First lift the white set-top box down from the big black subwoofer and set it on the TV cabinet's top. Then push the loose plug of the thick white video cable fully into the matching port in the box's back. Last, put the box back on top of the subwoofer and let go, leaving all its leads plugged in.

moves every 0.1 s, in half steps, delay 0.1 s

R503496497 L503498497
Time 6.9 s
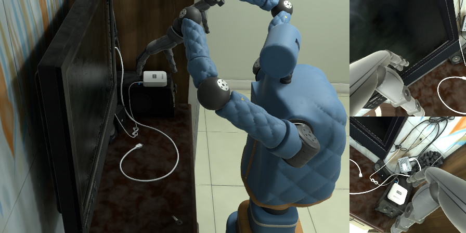C534 R527686689500600500400500501096t517487622i529606624m506607625r482607621e623664701 L490676580500600500600500499096t517513622i529394623m506393625r482393621e533656508

Rt500499499i500502499
Rt500492497i501509496m500505498r500502499
Rt500484492i502516491m500514492r499510495
Rt500480488i502520486m500516488r499514491
Rt500483488i502517486m500515488r498520485
Rt500490491i501511489m500512490
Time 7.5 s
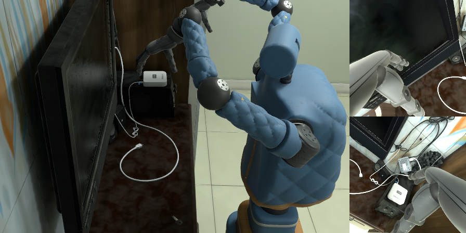C534 R527686689500600500400500501096t517473615i531619617m506619618r481615617e623664701 L490676580500600500600500499096t517513622i529394623m506393625r482393621e533656508

Ri501506494m500508494r499510492
hold
hold
hold
Lr501511502
Lr504542495
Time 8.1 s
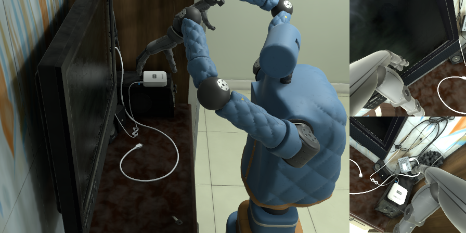C534 R527686689500600500400500501096t517463606i532630606m506631608r480631604e623664701 L490676580500600500600500499096t517513622i529394623m506393625r482393621e533656508

Lr505563468
Lr504552450
Lr501525456
hold
Lr500501493
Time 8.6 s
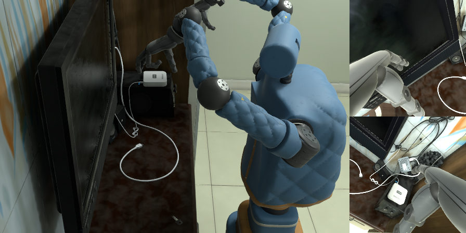C534 R527686689500600500400500501096t517463606i532630606m506631608r480631604e623664701 L490676580500600500600500499096t517513622i529394623m506393625r487460574e533656508

Rt501500500i500498501r500498501 Lr500499495
R499498497500504500500t500506504i499493506m500494505r501493506 L503502497500502500500t500494502i499506501m500506500
R493500497499512502500t500509509i499488510m500488510r501488510 L504508495502506501500t500489502i499511501m500512500e500498491
R487502494501520503500t500510509i499494506m500494506r501495504 L507518494502508501500t500488502i499511501m500512500e500500480
R482502492501528503500t500510506i500494503m500496502r501494504 L510526493502512501500t500488500i499512500m500512500e495508476
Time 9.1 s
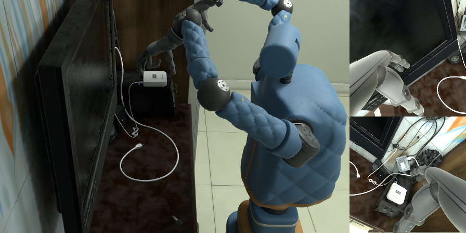C534 R525686689500600499400500507096t517470613i531622614m506623615r480622612e623663700 L490678580500600500600500496087t517505624i528403625m506402625r487460567e533656507

R479504493501532503500t500499500i500497502m500497502 L511534494503516499500t500490500i499512500m500512500e491516472
R476506494499534502500t500505502i500495503m500497501 L510542493501520498500t500491499i499511500m500512500
R476504494499536502500t499516506i499488505m500493502 L512546492501520498500t500489500i499511500m500512500
R475504493501536503500t500498498i500499500m500499501e473458472 L512546492503520499500t500489500i499511500m500512500
R475504491500536504500t500499500i500499501e466472483 L514546493504522502500t500489500i500505500m500505500
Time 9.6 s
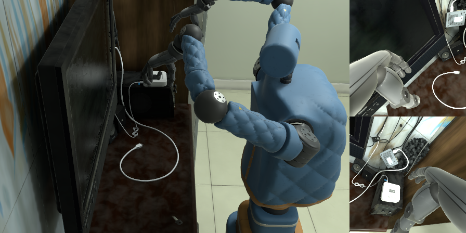C534 R518688688498600500408498539096t517483620i530612619m506617617r481619614e620651694 L493689579501600501598500480053t517489624i527420625m506420625r487460567e530661498

R477506492498536504500t500509503i500495502m500496502e463480490 L514546493502522501500t500498500i500504500m500504500
R478504495499536502500t500497498i500503498m500500501e458480492 L512546492503522499500t500498500
R476504494501536503500i501505498m500501500e453482492 L511546494503522499500t500499500i500503500
R475504493501536503500e450482488 L512546492503522499500t501488498i499507499m500506498r500500498
R476504494498536504500e449484488 L512548492503522499500t500498500i500501500m500501500r500500499
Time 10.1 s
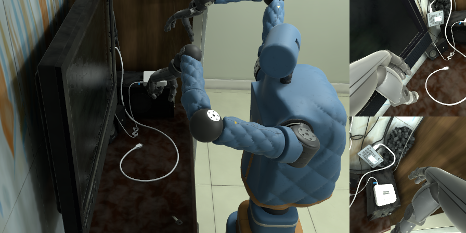C534 R511690687496600501427496568096t517478617i530617617m506618618r481619614e609645690 L496703578501600503591500459040t517482624i526427625m506426625r487460567e527670489

R477504492498534504500e447488487 L512548492503520499500i500498500m500499500
R477506492501534503500e444490488 L514546493503520499500r500500501
R476506494501536503500e440492486 L512546492502522501500
R475504493499536502500e439492484 L511546494502522501500
R475504493499536502500e439496484 L512548492503522499500
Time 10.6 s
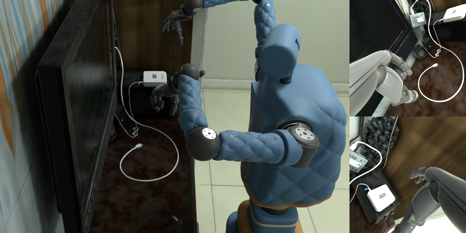C534 R503693686494600502454495589096t517476616i530618617m506619618r481619614e595641687 L499717576502600505581501441038t517481624i526426625m506426624r487460567e526681482

R476504494501536503500e439500484 L512546492503520499500
R477504492501534503500e441502484 L511540494503518499500
R477504492500532504500e442506483 L511534496500516500500
R481504494501528503500e449508486 L509528495500514500500
R486502496499522502500e459508488 L506520496501510498500
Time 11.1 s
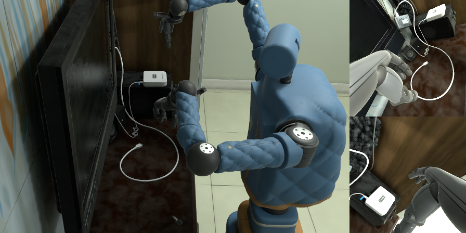C534 R496695684493600505486494599096t517476616i530618617m506619618r481619614e580641683 L501729575504600506569502428038t517481624i526426625m506426624r487460567e526690477

R493500497499512502500e475504493 L504508495502506501500
R501498498500504500500e488504497 L503502497
L504498500500500500500
R503498497 L503498499
hold
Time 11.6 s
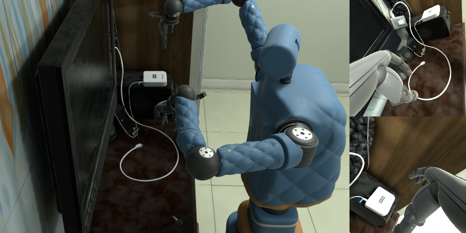C534 R494695684493600505494495600096t517476616i530618617m506619618r481619614e574643681 L502731575504600506566502425038t517481624i526426625m506426624r487460567e526693476

R503502499 L501502498
R503512499e493512497 L501512498e495526502
R501526498e491526496 L503526499e490546502
R498538499e491536496 L501540498e488556501
R500546500e491540500 L501546498500500500500e487560501
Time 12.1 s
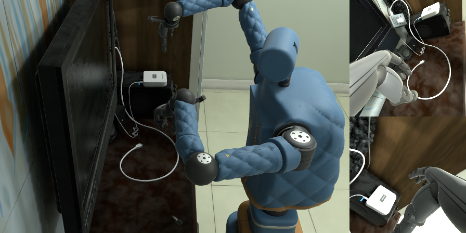C534 R494700684493600505494495600096t517476616i530618617m506619618r481619614e574645681 L501736575504600506566502425038t517481624i526426625m506426624r487460567e525698476

R503548497500500500500e490542502 L503550499e487560501
R503540497e491540500 L503542499e487554501
R503538499e491540500 L503538499e487552501
R503538499e490540502 L501538498501500498500e487552501
R503534499e491538500 L501536498e487548501
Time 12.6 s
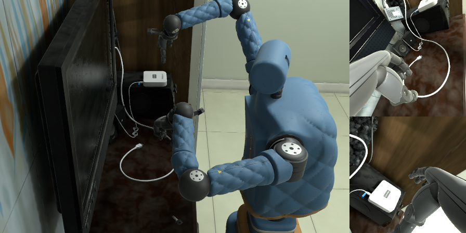C534 R494713684493600505494495600096t517476616i530618617m506619618r481619614e573657682 L501749575505600506566501425038t517481624i526426625m506426624r487460567e522713476

R503532497e491538500 L503534499500500500500e487546501
R503532497e491538500 L503532497e487546501
R503534499e491538500 L503534499e487546501
R503536499e490540502 L503534499e486546502
R503534499e492540503 L503536499e484548502
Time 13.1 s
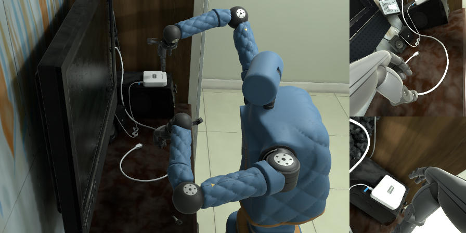C534 R494724684493600505494495600096t517476616i530618617m506619618r481619614e573667683 L501760575505600506566501425038t517481624i526426625m506426624r487460567e518726476

R505532498e496538500 L503534497e484548502
R507524499e498536499 L505524498e483544503
R507508499e499524497 L505510498499500502500e487530505
L504498500
L504496500
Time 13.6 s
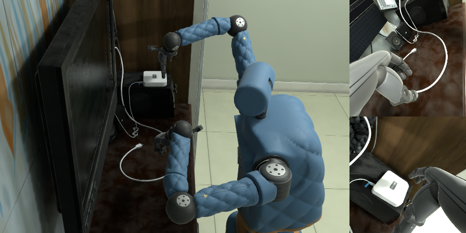C534 R494731684493600505494495600096t517476616i530618617m506619618r481619614e573677684 L501767575504600506566501425038t517481624i526426625m506426624r487460567e514738477

hold
hold
hold
R498498499 L497500507
R497498501e486510507 L493502516
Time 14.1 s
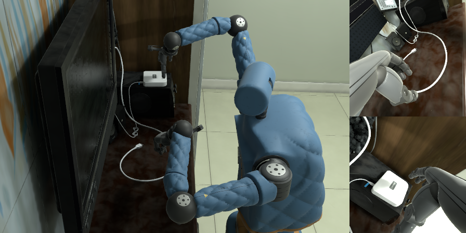C534 R494731684493600505494495600096t517476616i530618617m506619618r481619614e574677684 L501767575504600506566501425038t517481624i526426625m506426624r487460567e514737477

R495500502e483516512 L485504528
R494500504e484514510 L479504537
R493502506 L473504545
R490502507 L472504553502500501500
R490502507 L471506555
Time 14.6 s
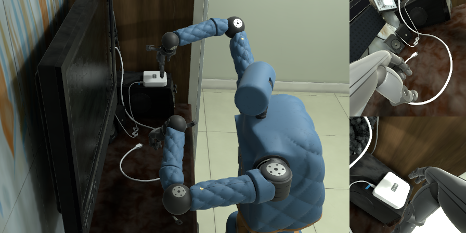C534 R492731686493600505494495600096t517476616i530618617m506619618r481619614e571680686 L496768585505600506566501425038t517481624i526426625m506426624r487460567e511738486

R490502508 L469508554
R487504509 L469506554
R486504511 L468506556
R487506514 L469506554
R489508515501500503500 L469508554
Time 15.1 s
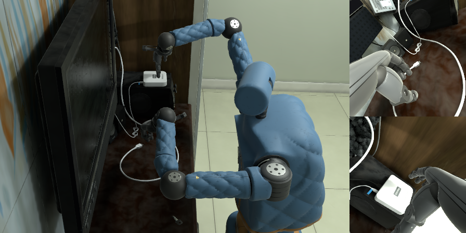C534 R488733689493600505494495600096t517476616i530618617m506619618r481619614e568680686 L486771602505600506566501425038t517481624i526426625m506426624r487460567e508738502

R491506516 L469510554
R492506514 L470514552
R494508513 L471522549e504496554
R496508514 L470528546e506482549
R499504513 L468532541e508488550
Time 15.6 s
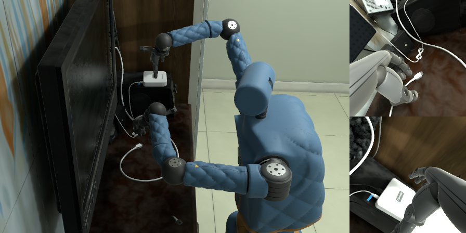C534 R485736694492600505494495600096t517476616i530618617m506619618r481619614e567683687 L478776617505600506566501425038t517481624i526426625m506426624r487460567e509738518

R500502509 L471536535e511508549
R501504507 L476538529
R501504507 L482534520
R502502505 L487526514
R501500503 L492518507
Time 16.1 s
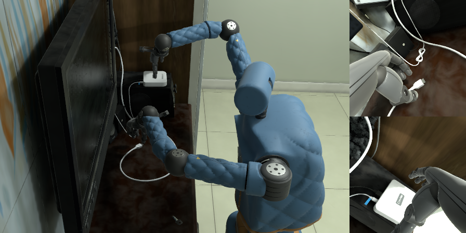C534 R484738697492600505494495600096t517476616i530618617m506619618r481619614e566684689 L470786626505600506566501425038t517481624i526426625m506426624r487460567e511739530

R502498501 L497508501
hold
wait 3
R504496495 L503496497
R504494495 L503494497
L503494497
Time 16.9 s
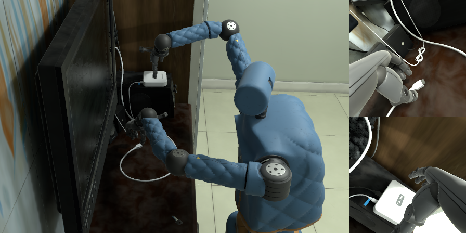C534 R484739697492600505494494600096t517476616i530618617m506619618r481619614e567684689 L469788626504600506566502425038t517481624i526426625m506426624r487460567e512740532

R503494497
hold
hold
R498506505 L499510502500496500500
R494514513 L497522507500494500500
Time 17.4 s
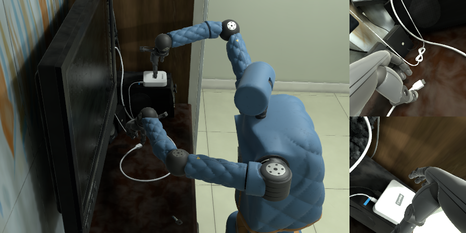C534 R484738697492600505494494600096t517476616i530618617m506619618r481619614e567684689 L469788626504600506567502425038t517481624i526426625m506426624r487460567e512740532

R493518515498500499500 L499530508499496502500
R494516513 L499528502
R497506507 L503514499502498501500
L503502497
R503496497 L503498497500500500500
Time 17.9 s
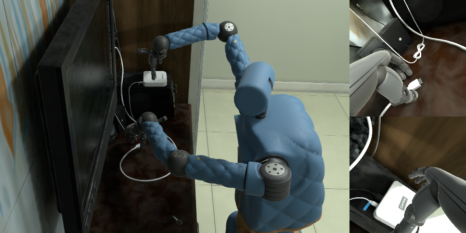C534 R482743701493600504494495600096t517476616i530618617m506619618r481619614e565686690 L468795628504600506569502428038t517481624i526426625m506426624r487460567e513744534

L503498497
hold
L502504496
L502510496
L503510499
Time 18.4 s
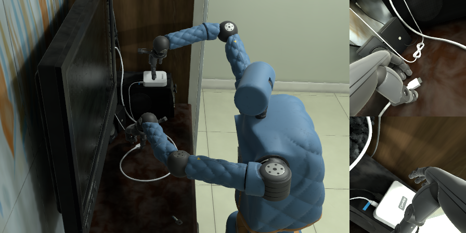C534 R483743701493600504494495600096t517476616i530618617m506619618r481619614e565686690 L468796628504600506569502428038t517481624i526426625m506426624r487460567e513744534

L503504499
L503502497
L502500496
hold
L503500499
L503502499
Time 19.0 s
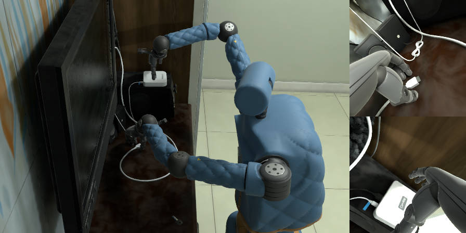C534 R483743701493600504494495600096t517476616i530618617m506619618r481619614e565686690 L468798628504600506569502428039t517481624i526426625m506426624r487460567e514745535

hold
hold
R501506498 L502502496500500500500t500493500i500505500m500504500
R503514499
R503520499 Li499505500m500504500
R501522498502502501500 Lt500493499i499505500m500504500
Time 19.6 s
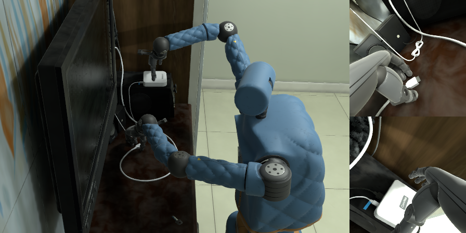C534 R483744701493600504494495600096t517476616i530618617m506619618r481619614e565687691 L468798628504600506569501428034t517479624i526429625m506428624r487460567e514745535

R502522496 Lt500493499i499505500m500504500
R503520497 Li499506500m500504501
R503518499 Lt500495500i499506500m500504500
R503516499 Lt500497500i499506500m500504500
R503514497 Lt500497500i499506500m500505500
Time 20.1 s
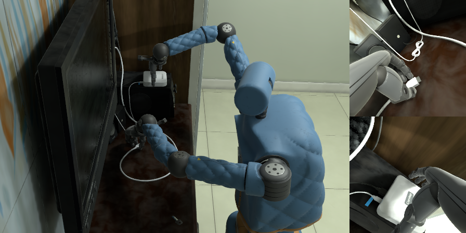C534 R482751701492600505495494600096t517476616i530618617m506619618r481619614e563689691 L468798628504600506569502428020t517472623i525437625m506433624r487460567e514745535

R503512497 Lt500501500i500501499m500504500
L503502497m500504500
Ri500499500 Li500500499m500505500
hold
Lm500504500
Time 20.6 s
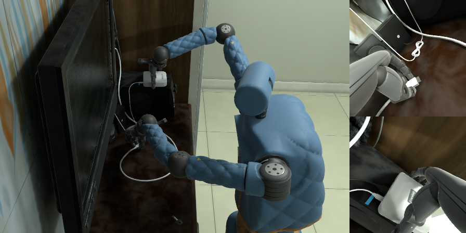C534 R483754701492600505495494600096t517476616i530618617m506619618r481619614e563690692 L468798628504600506569502428016t517471623i525439624m506440624r487460567e514745535

Lm500504500
Lt500499500m500499500
Rt500503501i500498502m500497502r500498502 Lt501492498i500503499m500502499r500500499
Rt500505502i499496503m500495503r500496503 Lt501485496i499506498m500504498r500500497
Rt500505502i499495503m500495503r500495503 Lt502481494i499509497m500508496
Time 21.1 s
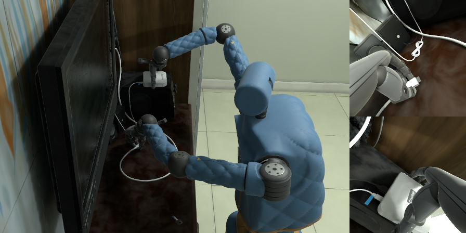C534 R483754700492600505495494600096t517477617i530617617m506618618r481618614e563690692 L468798628504600506569502428014t517471623i525439624m506442624r487460567e514745535

R503498499t500504502i500499500m500495503r501495503 Lt501484495r500500497
Rm500495503r501495503 Li499509497r500500497
Rt500501501m500495503r500496503 Lr500500497
Rt500501501m500495503r501495503 Lr500500497
Rt500505501i500497501m500498500r500498500
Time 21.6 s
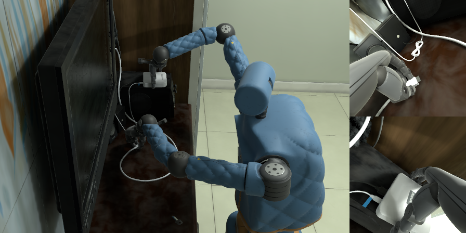C534 R483754701492600505495494600096t517482619i530615618m506611623r482611619e563690692 L468798628504600506569502428011t517469623i525440624m506443624r487460562e514745535

Rt500524505i499487504m500494500r500495501 Lm500508497r500499497
Rt500541504i499479506m500489500r500494502
Rt500544503i499479506m500485502r500494502
Ri499479505r500492502 Lr500499498
Ri499479505m500484502r500491503
Ri499479505
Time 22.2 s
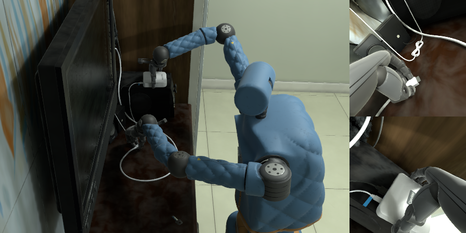C534 R483754701492600505495495600096t516487621i530611620m506610623r482611619e563690692 L468798628504600506569502428011t517469623i525440624m506443624r487458557e514745535

Rt502542502i499479505r500492502
R501498498501500498500i499479505r500491503
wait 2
Rt500539501i499477506m500482502r501489503
Ri499476506m500481502
hold
R503496497
R502480490 L503494497
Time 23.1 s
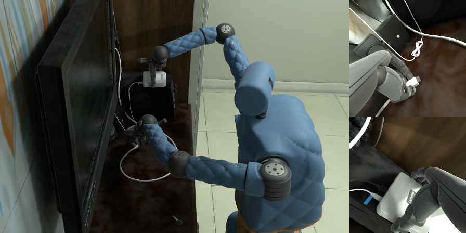C534 R482754701493600504495495600096t518489622i530613619m506612622r481612619e563690692 L468798628504600506569502428011t517469623i525440624m506443624r486458557e514745535

R504464477502498501500t499538501i499475506 L503488497
R508460449502490501500 L502480495t502487496i499508497m500506497r500499500
R511468422502484501500 L502478495t501490498i499507498m500505498
R512482405500480500500 L502480495
R513496398500476500500e484498491 L501480494
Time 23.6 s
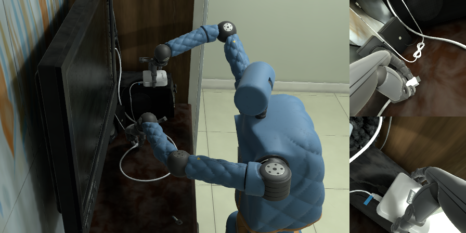C534 R483748690492600505488494599096t518489622i530613619m506612622r481612619e564685689 L468795628504600506569502428012t517469623i525440624m506443624r486457556e513744534

R513504398500474500500e479504493 L497480492i500506498
R513510398498474499500t499537501i499475506m500480502e470506489 L496484489500502500500
R511518398498476499500i499475506e463506485 L493486486
R511532404500476500500t498537501i499475506e454514486 L492488483500502500500
R506550413500476500500i499475506e445526486 L491492481500504500500
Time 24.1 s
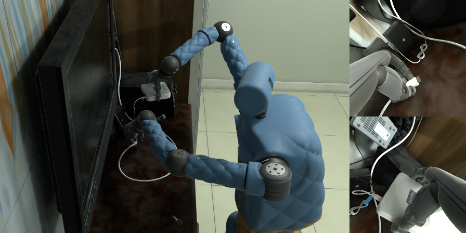C534 R486751662492600503465494594096t518489622i530613619m506612622r481612619e558685685 L467791626504600506568501427012t517470623i525440624m506443624r486457556e513742533

R503562420498478499500i499475506e438538487 L491494481
R503570427498480499500i499475506e433548487 L490496482500502500500
R502574433499480502500i499475506r501488503e434552486 L490496482500504500500
R502578437499480502500i499475506e434558481 L491498481t501487496i499507498m500506497
R500580441498482499500t498536501i499474506e435568479 L491498481500502500500
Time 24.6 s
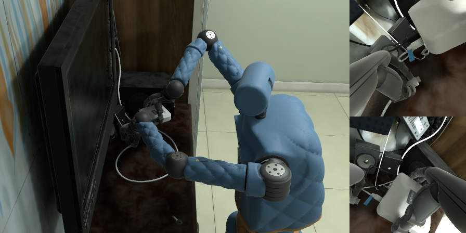C534 R486769641491600502446494584096t517489622i530613619m506612622r481612618e541695681 L463790621505600506566501425012t517470623i525440624m506443624r486457556e511742530

R501584454498486499500i499474506r501489503e443570481 L491496481500504500500
R501584470500490500500i499474506e454560481 L489496480
R503566484i499474506e467544485 L490496482499502502500
R503546493i499474506e481526489 L495496487499502502500
R503522499i499474506 L500496491
